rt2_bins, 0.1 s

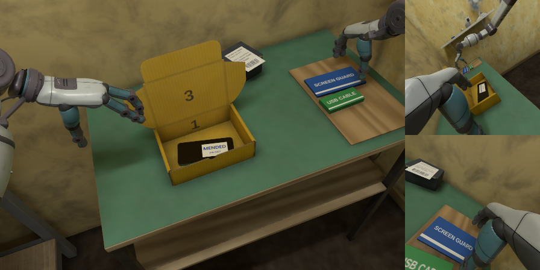R 888 -396 68, 0 1 -100, 100 9 0, 101, tips 21 -3 153, 30 118 155, 6 118 155. L 699 313 204, 2 -18 -98, -12 98 -18, 119, tips 22 14 151, 30 -129 154, 6 -130 154. Base. Camera 197 147 710, 64 -5 -77, -20 -97 -10

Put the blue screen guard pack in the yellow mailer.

0 127 127 121 128 128 128 38 128 128 128 128 128 128 128 128 128 128 128 128 128 128 128 0 128 128 128 128 128 128 128 128 128 128 128 128
